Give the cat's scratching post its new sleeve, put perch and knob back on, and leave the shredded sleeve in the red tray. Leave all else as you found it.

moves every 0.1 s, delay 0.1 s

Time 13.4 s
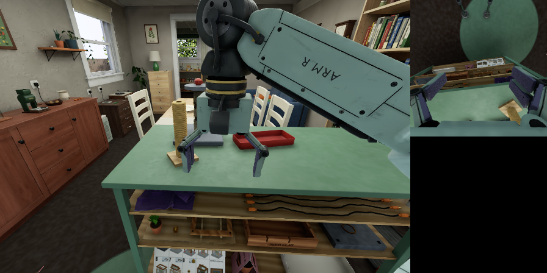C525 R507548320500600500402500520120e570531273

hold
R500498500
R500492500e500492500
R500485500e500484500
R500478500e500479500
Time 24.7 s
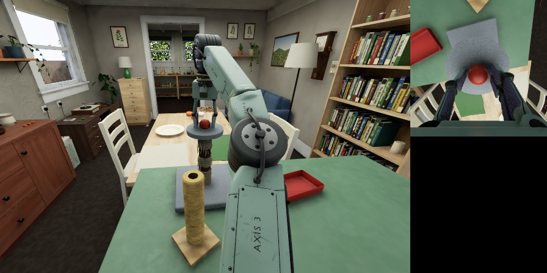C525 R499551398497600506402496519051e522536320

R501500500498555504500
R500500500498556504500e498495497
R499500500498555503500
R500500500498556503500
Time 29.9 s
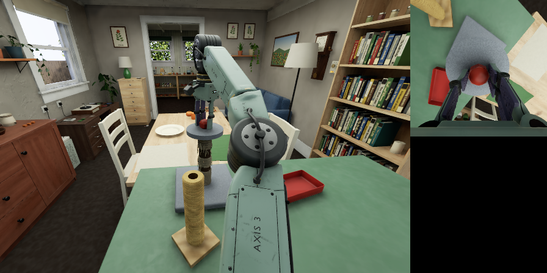C525 R499551398497600505421494561040e522536320

R499500500503444497500
R500500500502448497500
R500500500501466498500
R500500500500487499500
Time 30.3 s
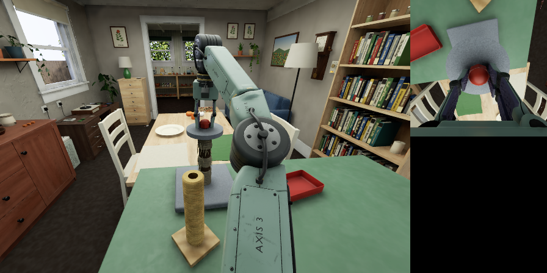C525 R499551398496600506400496496040e523536320

hold
hold
R499500500500502499511
R499500500500507499500
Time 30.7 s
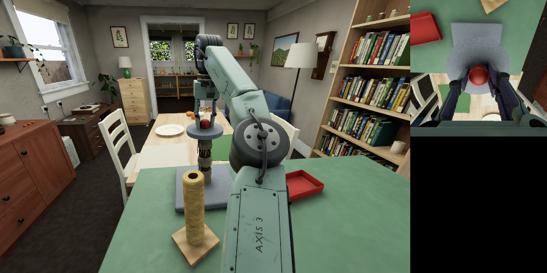C525 R499551398496600506401497485040e523536320

R500500500499525500500
R500499500499544502500
R500500500499554503500
R501500500498554504500
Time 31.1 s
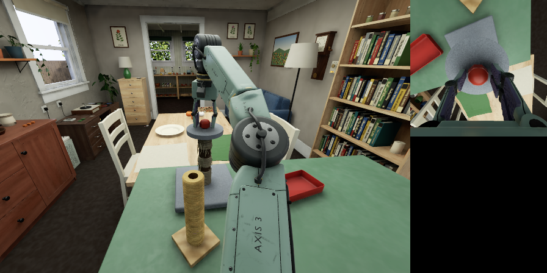C525 R499551399497600506404495529051e522536320

R501500500498556504500
R500500499498555503500
R500500499498556503500
R500500500498556504500
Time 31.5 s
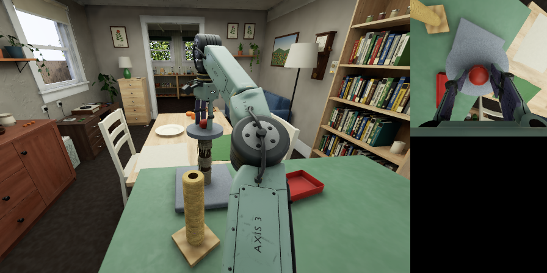C525 R499551398497600506466493594051e523535319

R500500500498556504500
R500500500498555503500
R500500500499555503500
R499500500499555504500
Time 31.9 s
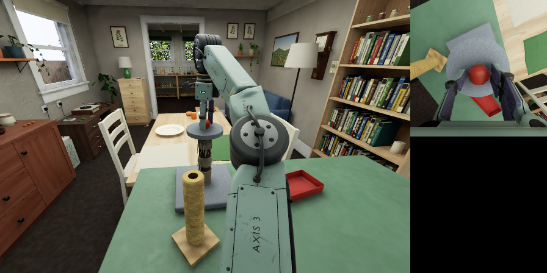C525 R499551398497600506537496593051e522534319

R500500500498555504500
R500500500498555503500
R499500500498555503500
R500500500498555504500e500502501
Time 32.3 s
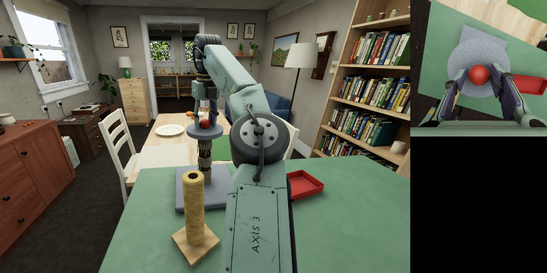C525 R499551398497600506593500538051e522533318

R500500500498556504500
R501501500498556503500
R500500500498555503500
R500500500498555503500e500501500
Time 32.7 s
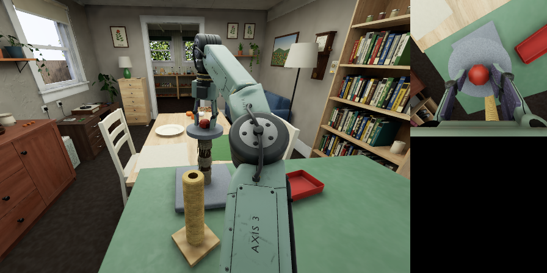C525 R499551398497600506590505457051e522533318

R500500500499555503500
R500500500498555503500
R500500500498555504500e500502501
R499500500498555504500
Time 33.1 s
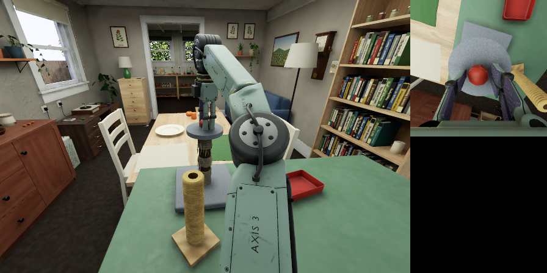C525 R499551398497600506521507403051e522533318

R501501500498556503500
R500500500498556503500
R500499500498556503500e500501500
R500499500499551503481
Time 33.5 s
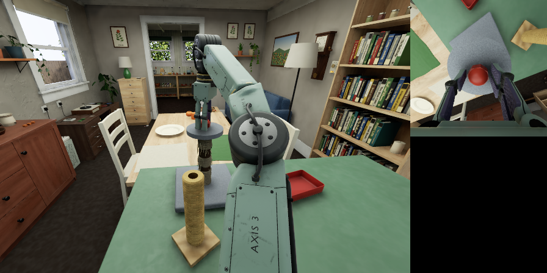C525 R499551398497600506442503419051e522533318

R500501500499533502500
R500501500500511501500
R500500500501481499500
R500500500501457497500
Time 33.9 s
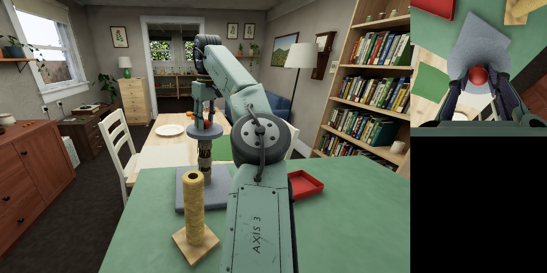C525 R499551398497600507423502436041e523533318

R500500500501447497500
R499500500502445497500
R499500500503444496500
R499499500503443495500
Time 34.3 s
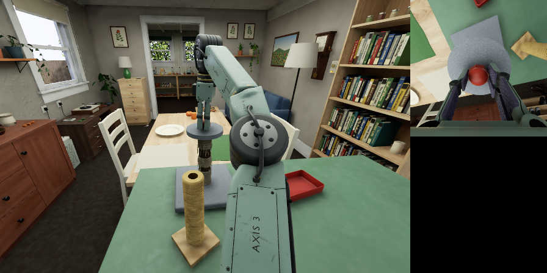C525 R499551398496600505490504401040e522534319

R499499500504443496500
R499499500504444497500
R499499500504443497500
R499499500503444497500
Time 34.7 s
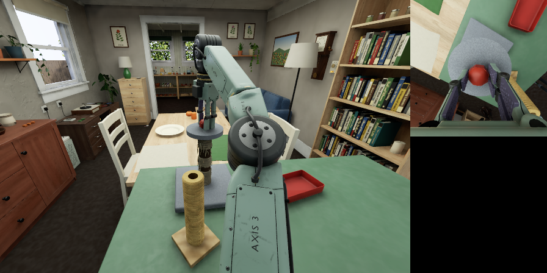C525 R499551398497600505567506426040e521535320

R499499500503444497500
R499499500503445497500
R500499500503443497500
R500499500502445497500
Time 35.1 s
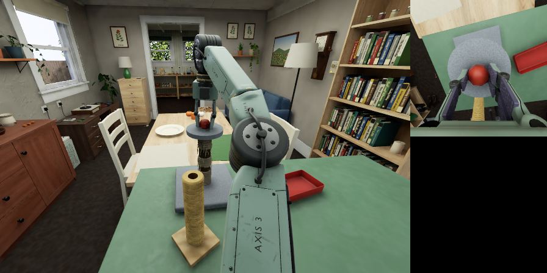C525 R499551398496600506600504500040e522536320

R500499500502445496500
R499499500503445495500e499497498
R499499500503444495500
R499498500503444495500
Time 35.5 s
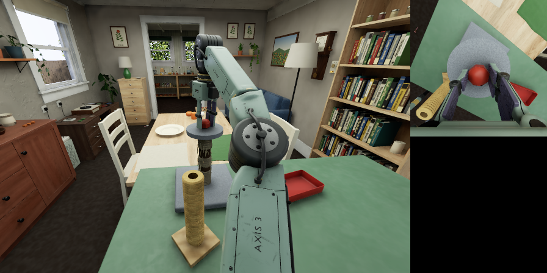C525 R499551398496600505568499573040e522536320

R499498500504443496500
R499498500504443496500e504497497
R499498500504444496500
R499498500504444496500
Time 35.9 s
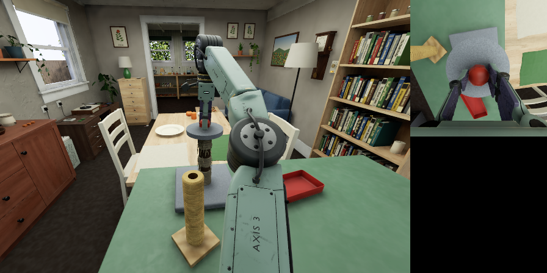C525 R499551398496600504492496600040e521536320

R499498500504444496500
R499498500504443497500
R499498499504444498500e506497496
R499498499504443498500
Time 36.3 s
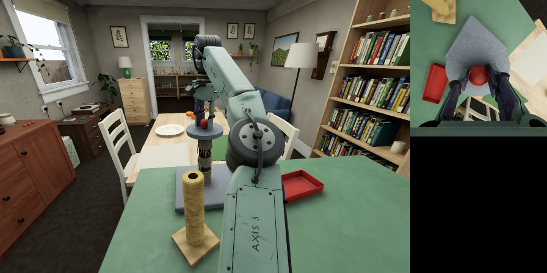C525 R499551398497600504421495562040e521536321

R499498499503443497500
R499498499502448498500
R500498499501467499500
R500498499501487499500
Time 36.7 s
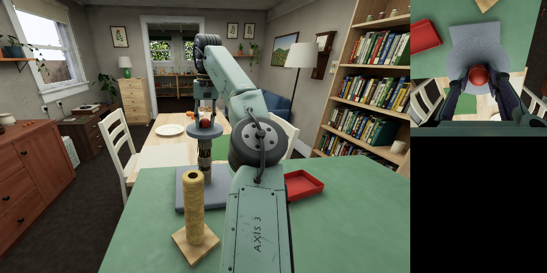C525 R499551398496600505401497487040e522536320

hold
hold
R500498499500502500511
R500498499500507500500
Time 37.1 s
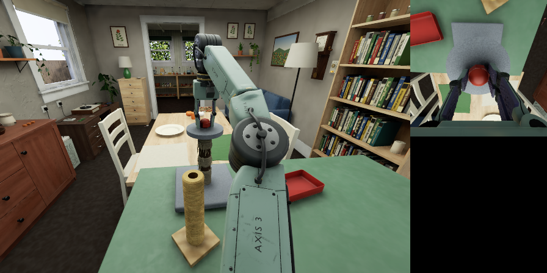C525 R499551398497600506401498484040e522536320

R499498499500525501500
R499498500499544503500
R501501501498554504500
R501501501498556504500
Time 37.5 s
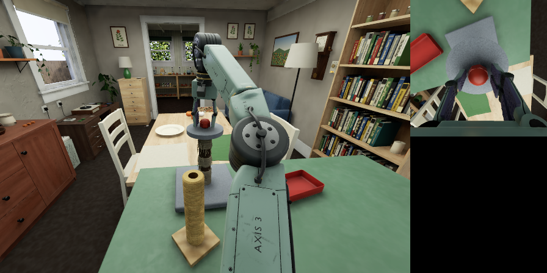C525 R499550398497600506404495529051e522535320

R500500500498556503500e500495496
R500500499498555503500
R500500500498555504500
R500501500498556504500
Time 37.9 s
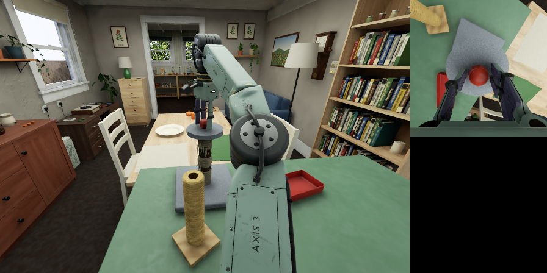C525 R499551398497600506457493590051e522534319

R500500500498555503500
R500500500498555503500
R500500500499556504500
R500500500499556504500e504501500
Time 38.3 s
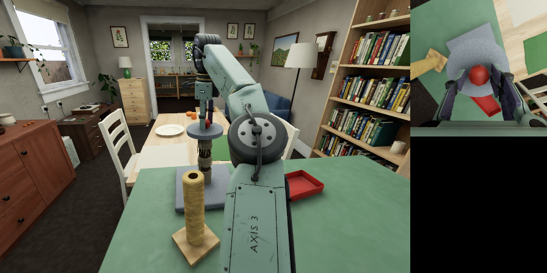C525 R499551398497600506536496593051e522533319

R500500500498555503500
R500501500498555503500
R500500500498556504500
R501500500498555504500e501502501
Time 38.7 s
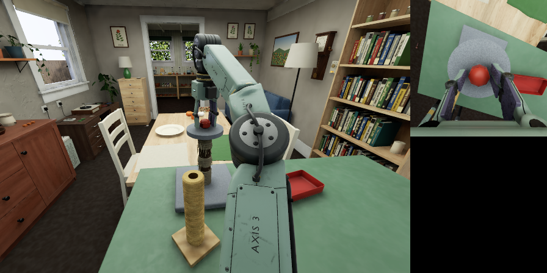C525 R499551398497600506593500538051e522533318

R499500500498556504500
R499501500498554503500
R500500500498554503500
R500500500498556503500e500502501
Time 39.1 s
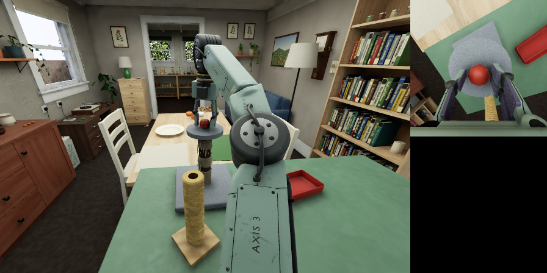C525 R499551398497600506590506458051e522533318

R500500500498555503500
R500500500498555503500
R500499500499555503500
R500500500499554503500e501501500
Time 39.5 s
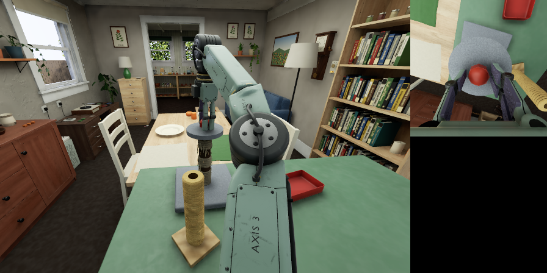C525 R499551398497600506530507405051e522533318

R501501500498555504500
R500501500498555504500
R500500500498556504500
R500499500498551503481e500502501
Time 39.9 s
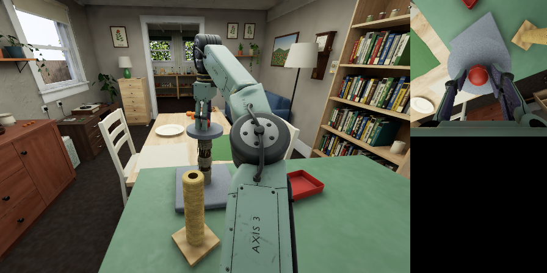C525 R499551398497600506451504413051e522533318

R500500500499534502500
R500501500500511501500
R500500500500481499500
R500499499501457497500
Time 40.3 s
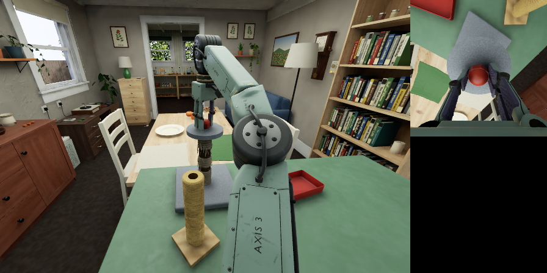C525 R499551398497600507423502436040e523534318

R500499499502446496500
R500499499503443496500
R500499500503444496500
R500499500503443496500
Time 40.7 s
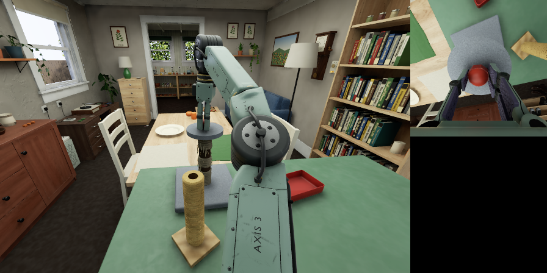C525 R499551398496600505491505401040e523535319

R500499500504444496500
R500499500504444496500
R500498500504443497500
R500498500504444497500
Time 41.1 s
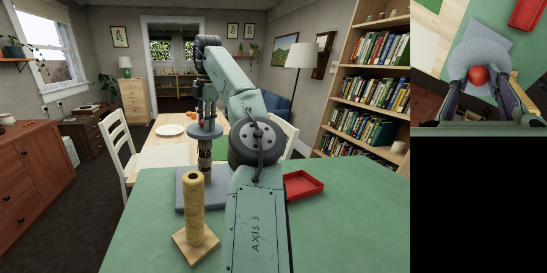C525 R499551398497600505567505426040e521535320

R500498500504443497500
R500498500503444497500
R500498500502444497500
R500499500502444497500e500498498
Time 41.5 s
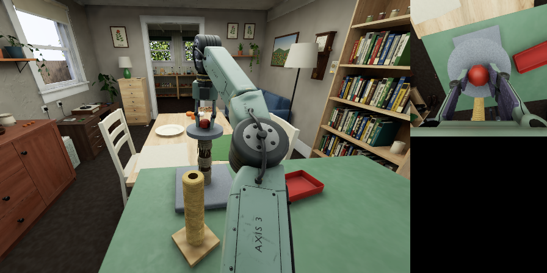C525 R499551398497600506600503499040e522536320

R500499500502444497500
R500499500503444496500
R500499500503444496500
R500499500503444496500
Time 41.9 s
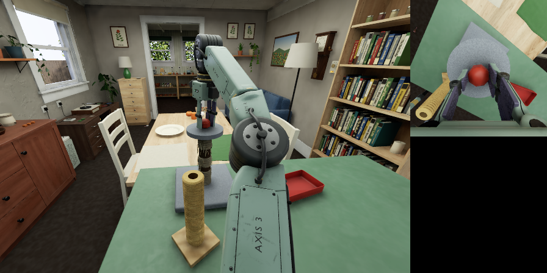C525 R499551398495600505560499580040e522536320

R499499500503444495500e500497498
R499499500504444495500
R499498500504443495500
R499498500504445496500
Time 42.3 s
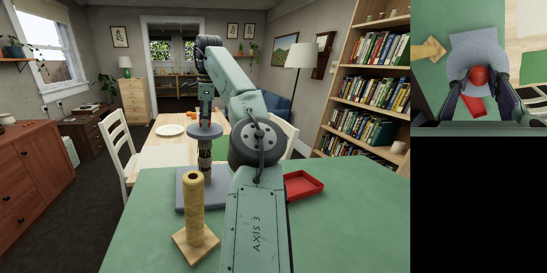C525 R499551398496600504491495600040e522536320

R499498500504445497500
R499498499504443497500e505497496
R499498499504444497500
R499498499503444497500
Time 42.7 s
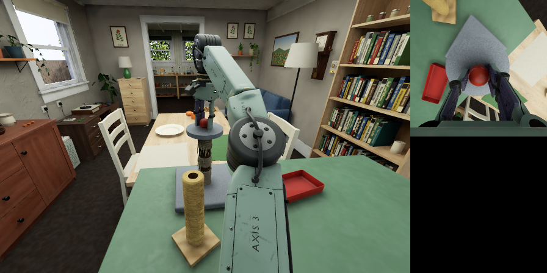C525 R499551398497600505422495562040e521535320

R499498499503443498500
R500498499502448498500
R500498499501467498500e500497498
R499498499501488499500
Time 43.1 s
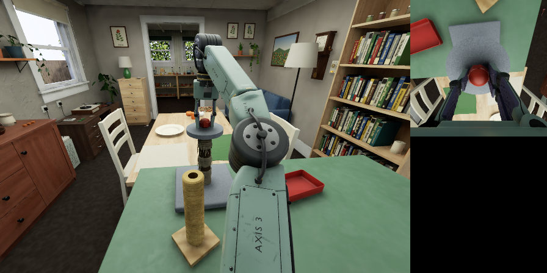C525 R499551398496600506401497487040e522536320

hold
hold
R500499499500501500511
R500499499500506500500
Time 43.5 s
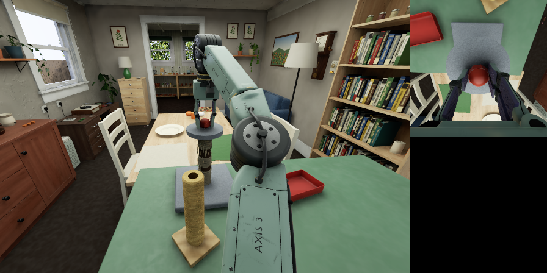C525 R499551398497600506401498485040e523535319

R500499500499525501500
R500500501498544503500
R500501500498551503500
R501500500498554503500
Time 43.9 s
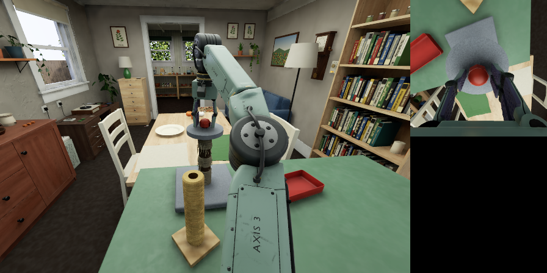C525 R499550398497600506404495528051e522535320

R500500500499554503500
R500500500499553503500
R500500500498554504500
R500500500498555504500
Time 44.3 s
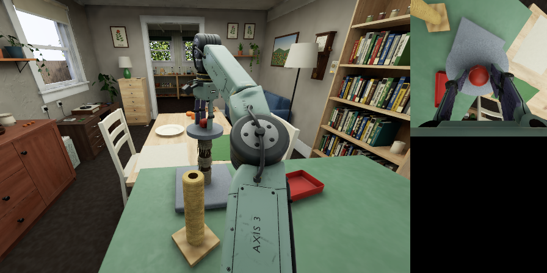C525 R499551398497600506454493588051e522534319

R500500500498553503500
R500500500499553503500
R500500500499554503500
R500500500498555504500
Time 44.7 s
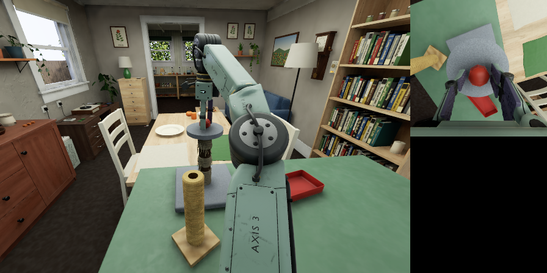C525 R499551398497600506540495592051e522533318

R500500500498554504500e500502501
R500500500498554503500
R500500500498554503500
R500500500499555503500
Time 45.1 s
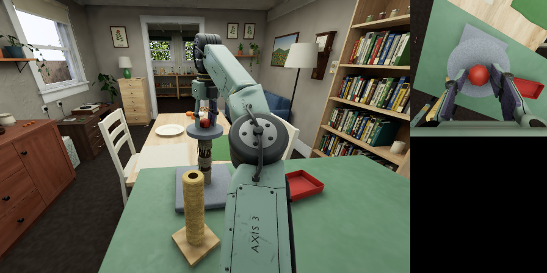C525 R499550398497600506589500545051e522533319

R500500500499554503500e502501500
R500500500498553504500
R500500500498554504500
R500500500498553503500
